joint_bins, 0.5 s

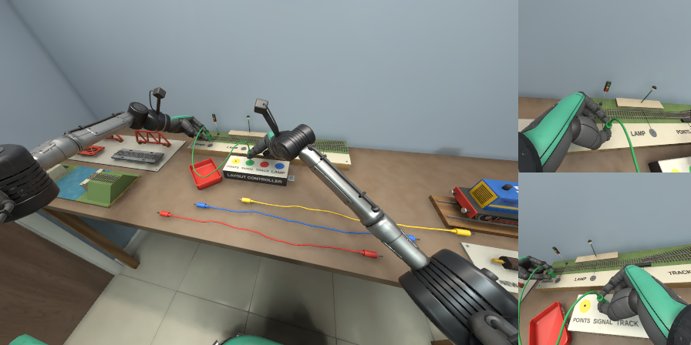R joints 62 3 -51 84 25 -61 87, 611 177 82, 5 76 -65, 98 -17 -11, 2, tips 11 34 125, 16 57 126, 7 44 64, -10 42 57, -22 41 52. L joints 94 56 -90 49 140 -48 0, 696 382 73, 8 -75 -66, -98 -19 10, 2, tips 11 -34 124, 16 -58 126, 7 -45 65, -10 -42 58, -22 -41 52. Torso joints 170. Base. Head 15 31. Camera 183 23 417, 70 22 -68, 25 -97 -6

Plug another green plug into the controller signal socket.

125 128 127 129 124 133 130 0 128 128 128 128 128 128 128 128 128 128 128 128 128 128 128 128 128 128 128 128 128 128 0 128 128 128 128 128 128 128 128 128 128 128 128 128 128 128 128 128 128 128 128 128
